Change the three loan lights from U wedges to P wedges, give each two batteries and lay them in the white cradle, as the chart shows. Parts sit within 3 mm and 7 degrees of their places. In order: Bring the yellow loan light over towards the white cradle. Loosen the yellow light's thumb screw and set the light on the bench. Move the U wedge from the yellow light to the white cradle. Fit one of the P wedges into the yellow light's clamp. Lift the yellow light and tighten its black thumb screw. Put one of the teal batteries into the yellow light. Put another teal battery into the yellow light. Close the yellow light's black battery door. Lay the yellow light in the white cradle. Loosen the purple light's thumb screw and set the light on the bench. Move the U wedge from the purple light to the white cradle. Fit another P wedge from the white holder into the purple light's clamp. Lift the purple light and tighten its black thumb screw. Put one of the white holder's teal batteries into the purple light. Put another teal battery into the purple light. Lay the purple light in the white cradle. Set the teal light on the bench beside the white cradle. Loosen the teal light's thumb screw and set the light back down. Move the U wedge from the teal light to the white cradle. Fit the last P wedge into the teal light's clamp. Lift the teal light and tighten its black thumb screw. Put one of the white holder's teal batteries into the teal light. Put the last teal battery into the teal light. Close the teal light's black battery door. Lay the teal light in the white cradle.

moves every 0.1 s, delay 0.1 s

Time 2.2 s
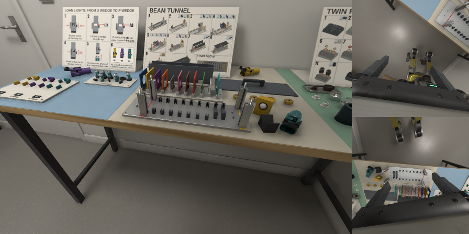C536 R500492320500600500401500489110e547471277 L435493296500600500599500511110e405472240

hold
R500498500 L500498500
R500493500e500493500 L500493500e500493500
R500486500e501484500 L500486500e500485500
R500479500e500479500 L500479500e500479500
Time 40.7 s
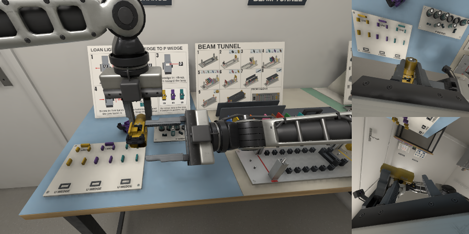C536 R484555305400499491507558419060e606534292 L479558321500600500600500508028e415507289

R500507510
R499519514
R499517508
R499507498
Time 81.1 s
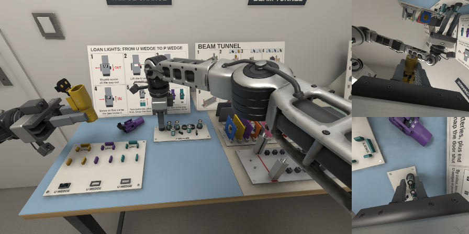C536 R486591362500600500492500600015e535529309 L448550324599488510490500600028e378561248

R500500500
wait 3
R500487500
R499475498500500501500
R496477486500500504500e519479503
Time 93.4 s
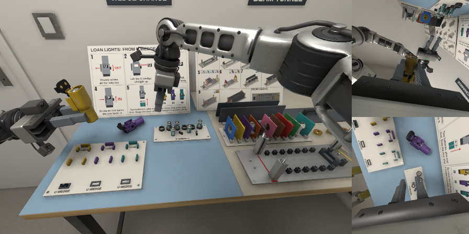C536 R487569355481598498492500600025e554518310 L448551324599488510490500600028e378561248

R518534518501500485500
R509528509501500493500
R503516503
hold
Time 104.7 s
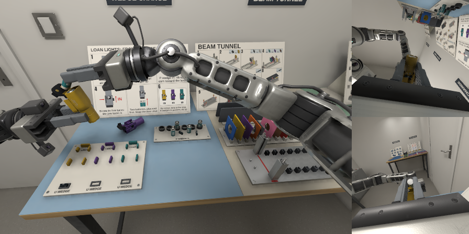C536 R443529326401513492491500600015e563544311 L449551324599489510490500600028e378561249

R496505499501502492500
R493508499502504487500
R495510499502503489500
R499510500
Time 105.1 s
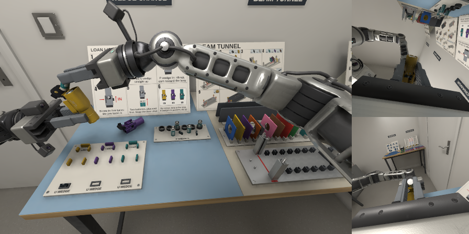C536 R441530326403522495495499600015e563537311 L448551324599488510490500600028e379561248

R501509501
R500507500500500498510
R500503499500500498507
hold
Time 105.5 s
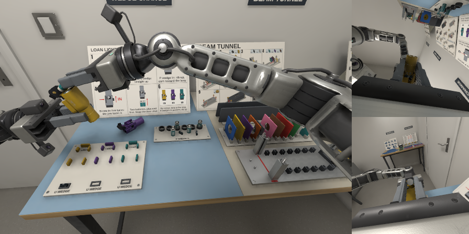C536 R441532326403525496495499600022e563535311 L448550324599488510490499600028e379561249

R500499500
hold
hold
R500498500500500499500
R500489500500500493500
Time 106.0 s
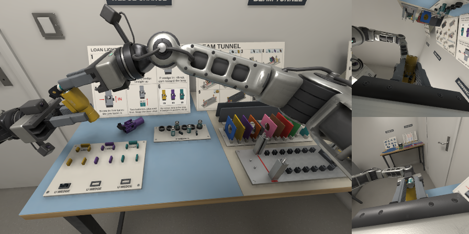C536 R441532326404526496495499600022e563535311 L448550324599488510490499600028e378561248

R500482499501500484478
R497484497501500475500
R495493496501500468500
R494499496502500464500
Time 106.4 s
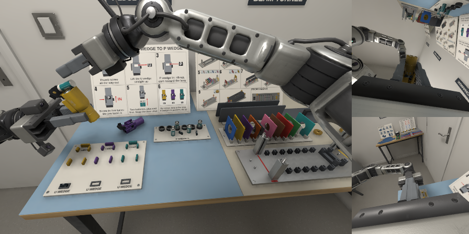C536 R441527325414551496495500600000e553515309 L448551324599488510490500600028e378561248

R493502496502501465500
R487506495502501473500
R482511496501500483500
R487515499501500492500
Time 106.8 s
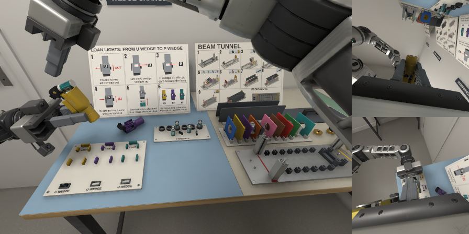C536 R436528323444583498495499600000e530504301 L448551324599488510490500600028e379561249

R496514501
R504505501
R506496501500500500500
R508493500
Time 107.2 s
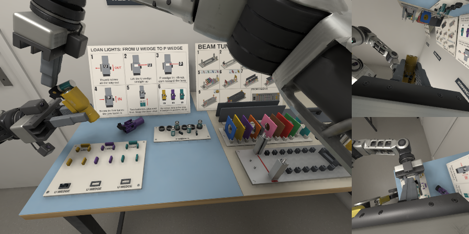C536 R435532323448585498495499600000e529504301 L448551324599488510490500600028e378561248

R510494500
R512497501
R512499501
R511502500
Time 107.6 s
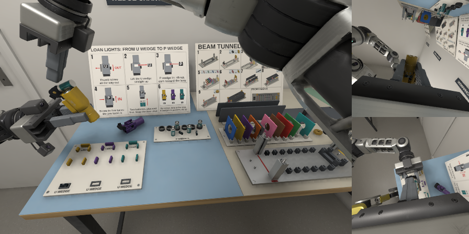C536 R439530323448585498495499600000e534503302 L448551324599488510490500600028e378561248

R510504500
R508505501
R507506501
R505508501
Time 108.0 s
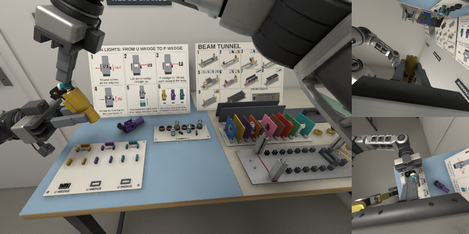C536 R443531323448585498495499600000e537504303 L449551324599489510490500600028e378561248

R503509500e505499500
Re501499500
R501506500
R501501500
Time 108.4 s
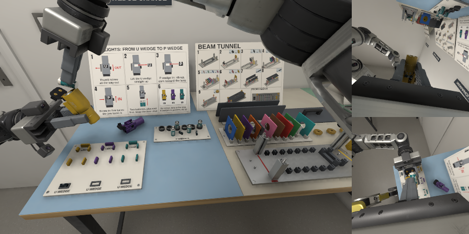C536 R444531324447585499495499600000e540503303 L448552324599489510490500599028e378561248

R502495500
R502491499
R502488499
hold
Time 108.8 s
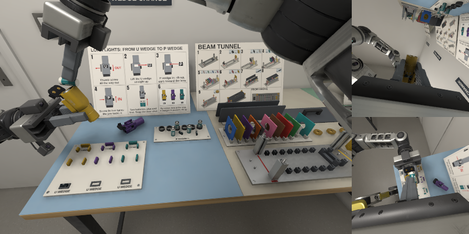C536 R445529324448585498495499600000e539502303 L448550324599488510490499600028e378561249

R501497500
hold
hold
hold
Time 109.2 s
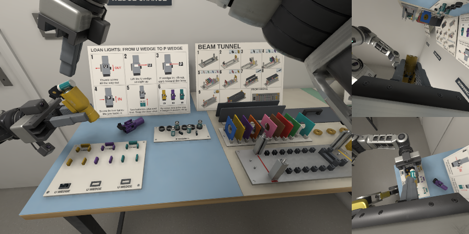C536 R446527324448586498495499600000e539501303 L448551324599488510490499600028e379561249

R500499500500500500528
hold
hold
hold
R500501500500500499500
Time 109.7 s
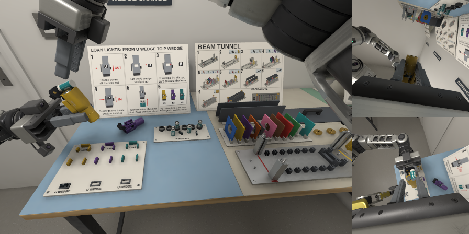C536 R446527324448586498495499600028e539501303 L448551324599488510490500600028e379561248

R498504502501501494500
R496506504502501489500
R494507504502501487500
R495508504502501489500
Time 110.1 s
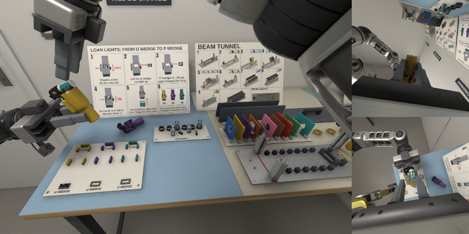C536 R445528325458591500496498600028e530500299 L448551324599488510490500600028e379561248

R497509502501500493500
R497509501
R497509500
R497508500
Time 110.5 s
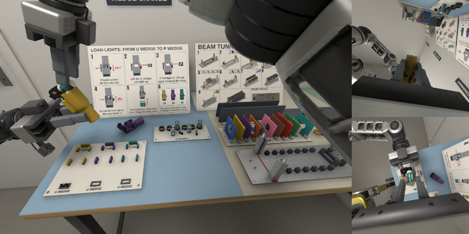C536 R443532326466594501496498600028e525501297 L448551324599488510490500600028e379561248

hold
hold
R500500500
R500500500500500500472
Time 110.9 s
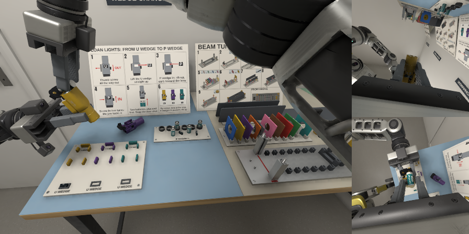C536 R442534326466594501496497600028e525502298 L448551324599488510490500600028e378561248

hold
hold
hold
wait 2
R502491500
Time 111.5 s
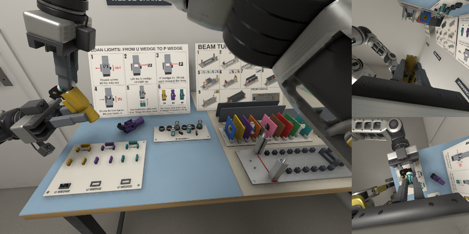C536 R442534326466594501496497600015e525502298 L448551324599488510490500600028e378561248

R504482499499502500500
R505480498496510501500
R505484498491520501500
R506490498486529502500
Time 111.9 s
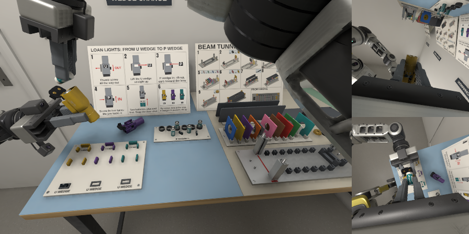C536 R444527325465594501506502600015e525498296 L448551324599488510490500600028e379561249

R507494496483536502500
R507496496482539502500
R507497496481539501500
R506497496480539501500
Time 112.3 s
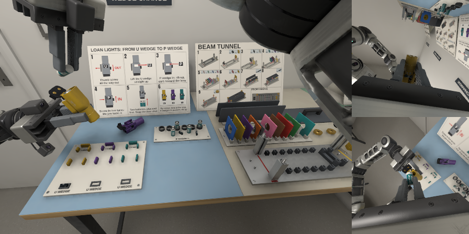C536 R447525324461592497554526580015e531497297 L448551324599488510490500600028e378561248

R506497496480539501500 L500500500500499501500
R507497496479539500500 L500500499499496506500e496496493
R507496496479539500500 L500500498497493512500e493492488
R506496496479539499500 L499500498496491515500e492490486
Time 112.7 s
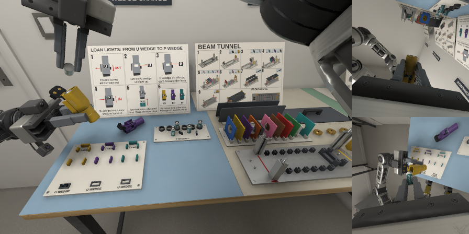C536 R449524322458590493584542535015e535495298 L448551324599492512488500599028e378560247

R507496496478538499500e512491497 L498500497496491517500
R506496496477538499500 L498500498496491518500
R507496496477538498500 L498499498496490517500
R507497496477537497500 L498500498497491515500
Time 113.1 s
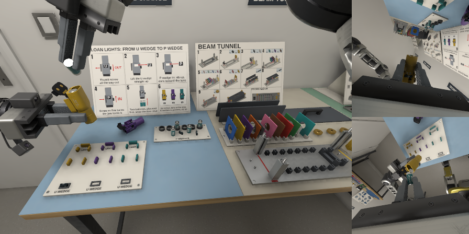C536 R452522321454588489586542471015e541492297 L448551323595517525475501597028e374553242

R506497496477537497500 L498500498498493513500
R506496496476537497500 L498500499499496508500
R506498496477535497500 L499500499
R502504494481528498500
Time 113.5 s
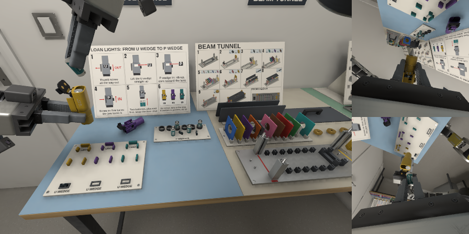C536 R454520319450586486556519419015e545489296 L447551322587535534465498594028e372546239

R496512490487519499500
R493516489493510499500
R492516490
R495511494
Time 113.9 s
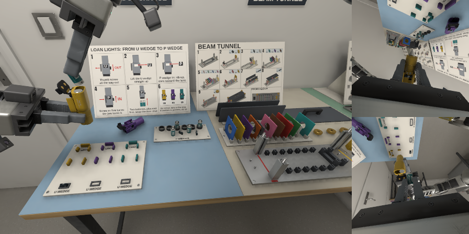C536 R454524315448584484529500404015e548488296 L447551322587535534465498594028e372546239

hold
hold
hold
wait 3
R496500508
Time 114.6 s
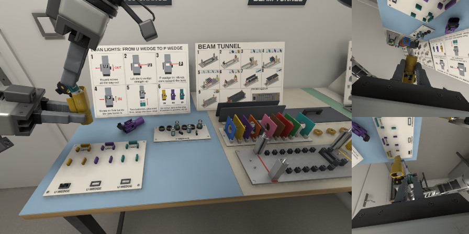C536 R452527314448584484529500404015e548488296 L447551322587535534465498594028e372546239

R493500516
R492501521
R492501520501500499500
R494501516
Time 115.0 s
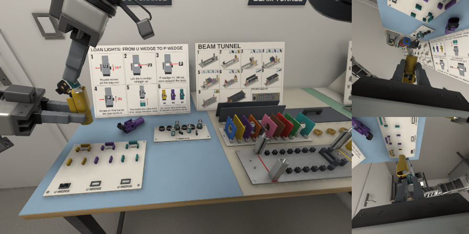C536 R450527320448584484529499404015e541492297 L447551322587535534465498594028e372546239

R495502511
R497504507
R498506502
hold
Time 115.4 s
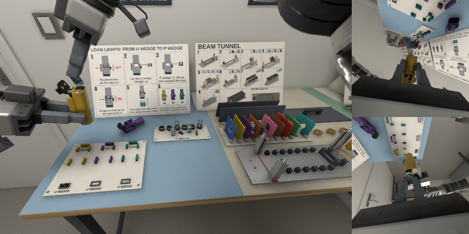C536 R448529325449584484529500404015e538494298 L447551322587535534465498594028e372546239

R499501499
R498500499499500501500
R497501499499500503500
R499501500497500509500
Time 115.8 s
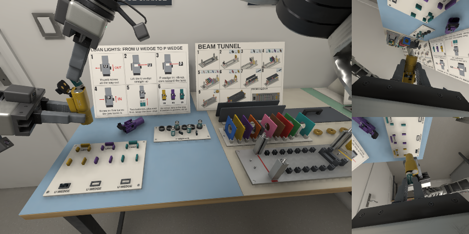C536 R447529324448584484529500404015e538494298 L447551322587535534465498594028e372546239

R502501500496500515500
R504502501495500517500
R504502501495500516500
R503502501495500514500
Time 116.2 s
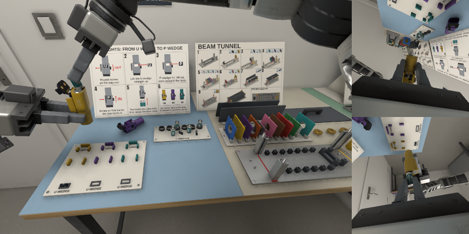C536 R448530325434572480529500404015e548498302 L447551322587535534465498594028e372546239

R503503501496500512500
R502503501
R501503500
R500503500500500500500
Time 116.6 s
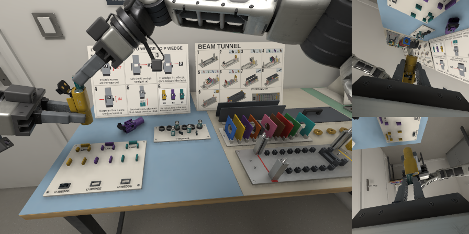C536 R449531325423559477529500404015e556505306 L447551322587535534465498594028e372546239

R500505500
hold
hold
hold
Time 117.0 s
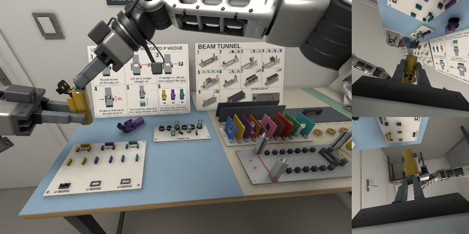C536 R449532325423559477529500404015e556505306 L447551322587535534465498594028e372546239

R500500500500500500510
R500500500500500500507
hold
hold
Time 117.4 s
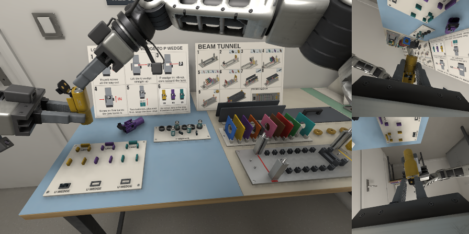C536 R449533325423559477529500404022e556505306 L447551322587535534465498594028e372546239

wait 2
R501498500
R502488500
R502479498501500499478
R494481493501500497500
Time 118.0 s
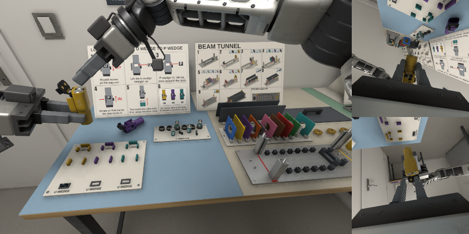C536 R449528325423559477529500404004e556503305 L447551322587535534465498594028e372546239

R486489489501500495500
R488496492
hold
hold
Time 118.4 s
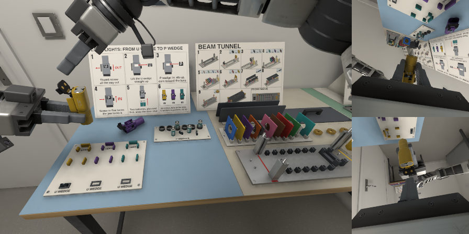C536 R446525322426563478529500404000e551499303 L447551322587535534465498594028e372546239

hold
hold
R491502497
R483505495
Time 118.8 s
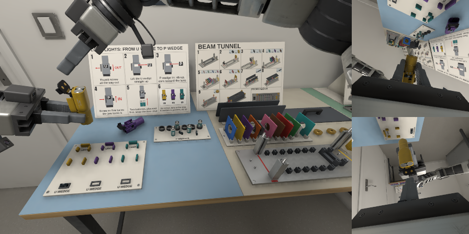C536 R444525321426563478529500404000e550500303 L447551322587535534465498594028e372546239

R485510495
R494511498
R503506501
R507499502
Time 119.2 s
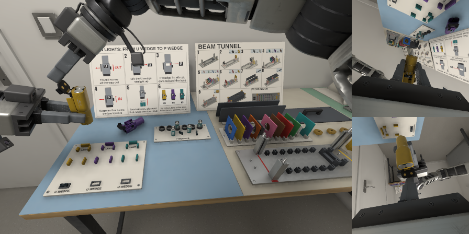C536 R441528320425563478529500404000e548501304 L447551322587535534465499594028e372546239

R510498503
R511497503
R512500503
R511503503
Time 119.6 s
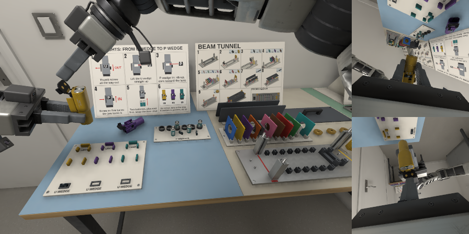C536 R445528321426563478528500404000e552501304 L447551322587535534465498594028e372546239

R509506503
R508507503
R506507502
R504507501
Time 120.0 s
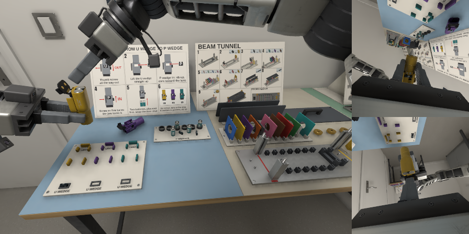C536 R449530323426563478529500404000e554502304 L447551322587535534465498594028e372546239

R502506501
R501505501
hold
R501500500
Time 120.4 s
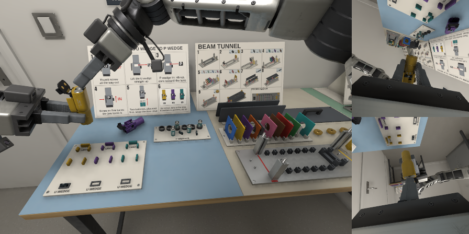C536 R449533323426563478529500404000e556503305 L447551322587535534465498594028e372546239

R504494500
R507489501
R508487502
R507489503
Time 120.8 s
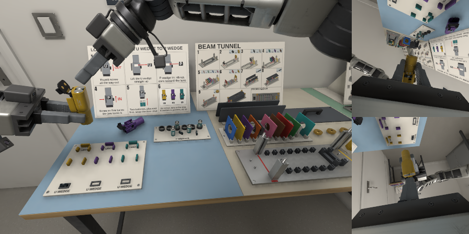C536 R452529323426563478529500404000e557501304 L447551322587535534465498594028e372546239

R504493502
hold
hold
hold
R488497496
